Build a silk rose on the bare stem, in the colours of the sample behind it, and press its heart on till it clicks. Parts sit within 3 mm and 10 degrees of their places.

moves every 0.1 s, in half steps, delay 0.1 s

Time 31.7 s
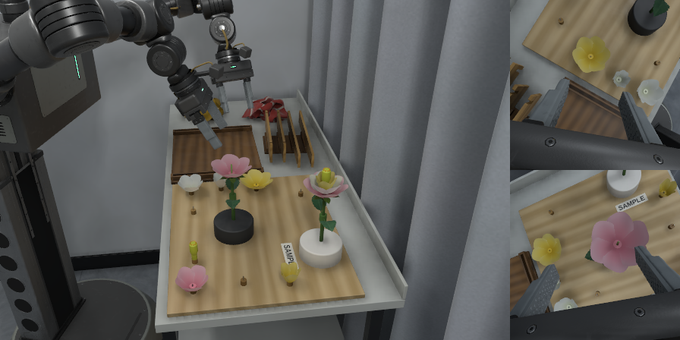C530 R477621506549587498496499400094e423542453 L487630562519589459409500458062e460569649

R446568576501470503500e530534533
R451582569501470503497e534546534
R452586565501472503500
R451586563500472504497
R451586563501474503500
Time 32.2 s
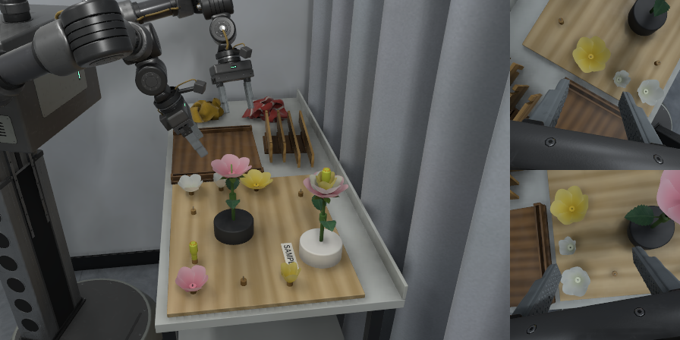C530 R464639525546588510523500403085e430550462 L488630561519589459409500458062e460569649

R454586560499474502497
R461582554499478502500
R467576543499482502500
R480556525502490501500
R493536508502496501500
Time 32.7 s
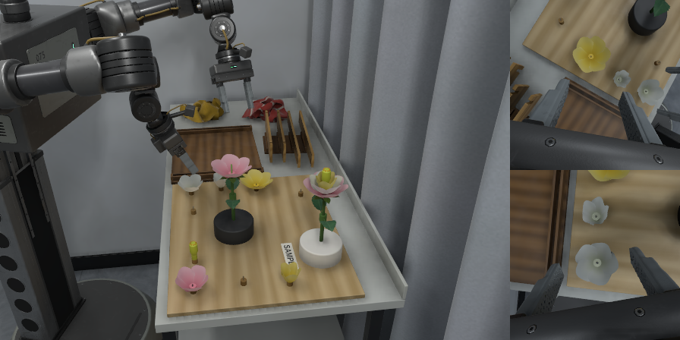C530 R453660538541589518541500409082e438567473 L488630562519589459409500458062e460569649

R498516499
hold
R500500500
hold
R500502500e500494506
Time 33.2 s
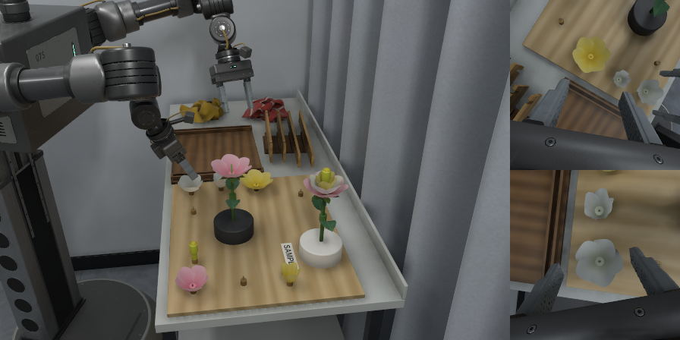C530 R453664538541589519542500409082e439572473 L488630562519589459409500458062e460569649

R501510498
R501522498500500500496
R500536500
R500540500500500500494
R500536500
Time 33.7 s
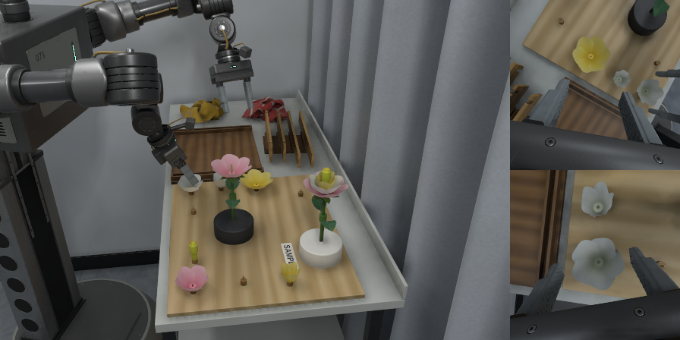C530 R453669538541589519542500409076e440575474 L488630562519589459409500458062e460569649

R500526500
R500514500
hold
hold
R500498500498500499483
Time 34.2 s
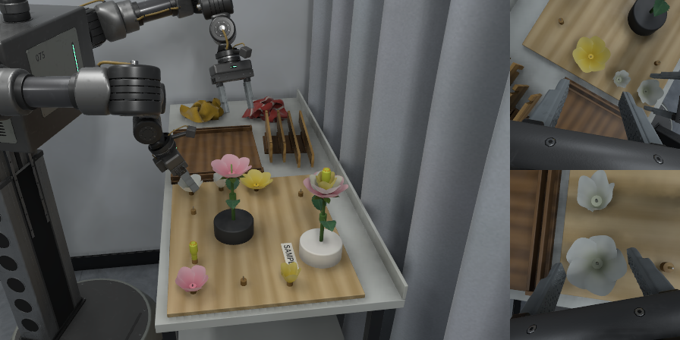C530 R453674538541589519542500409076e440581473 L488630562519589459409500458062e460569649

hold
hold
hold
hold
hold
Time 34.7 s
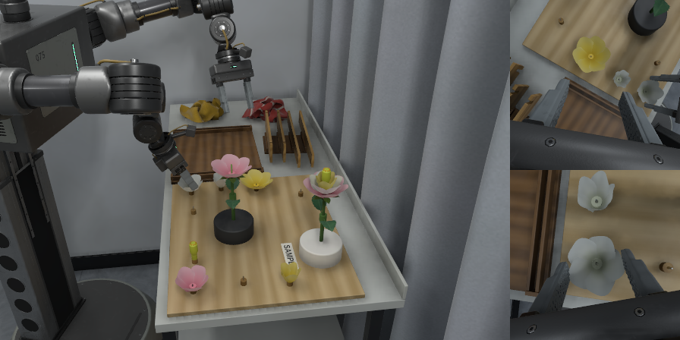C530 R453674538541589518542499409062e440580474 L488630562519589459409500458062e460569649

hold
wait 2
R500500500502500501500
R500498500
R500494500
R500490500
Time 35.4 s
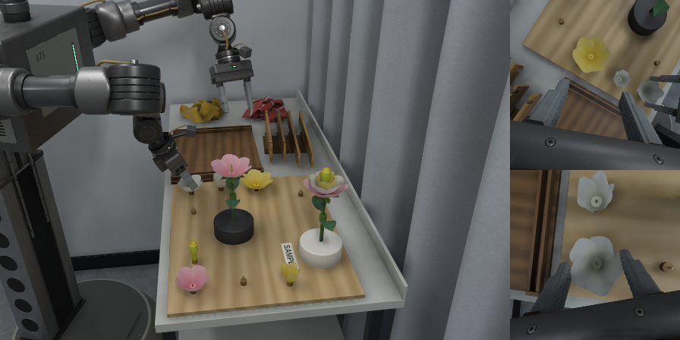C530 R453674538541589519542500409060e440580473 L488630562519589459409500458062e460569649

R500490500
hold
hold
R500498500
hold
R500498500
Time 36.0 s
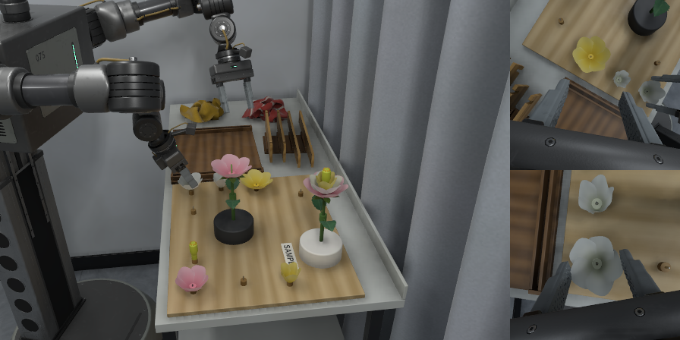C530 R453672538541589519542500409060e440579473 L488630562519589459409500458062e460569649

R501490498
R503478493
R510458480
R519442467
R526428454
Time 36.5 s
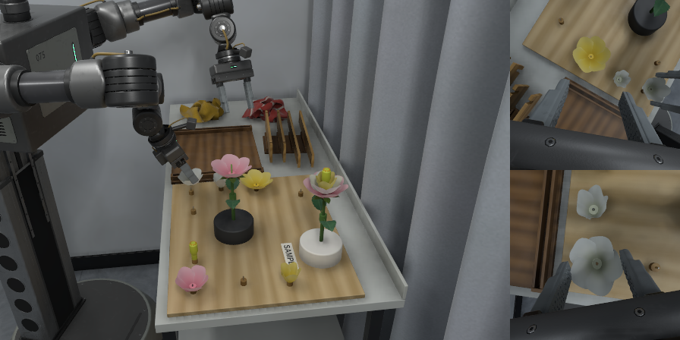C530 R455666536541589519542500409060e439575471 L488630562519589459409500458062e460569649

R528420449
R529414447e466430438
R530414447e461432438
R530416449e459440440
R530418447
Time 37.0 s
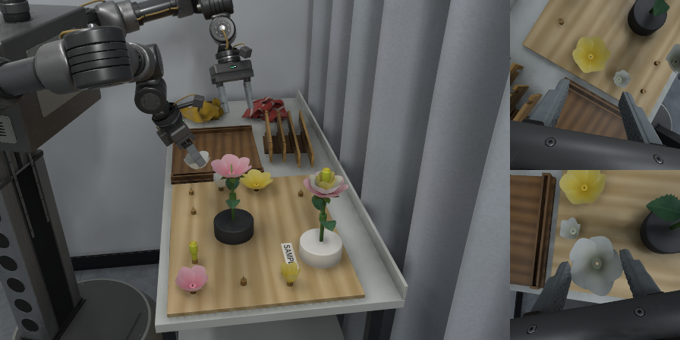C530 R462645523541589519542500409060e432559455 L488630562519589459409500458062e460569649

R533418442
R534426438
R536440439
R533456442
R525474456
